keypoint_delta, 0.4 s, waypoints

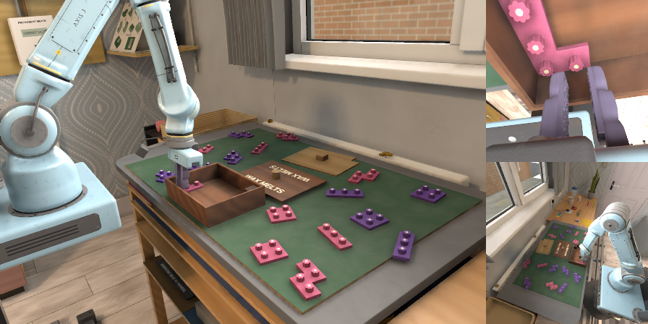R -186 378 867, -11 99 -9, 58 -1 -81, 17. Base. Camera 431, -3 37 93, 100 8 0

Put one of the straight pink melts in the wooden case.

R536451553507502510496502503 B500500500
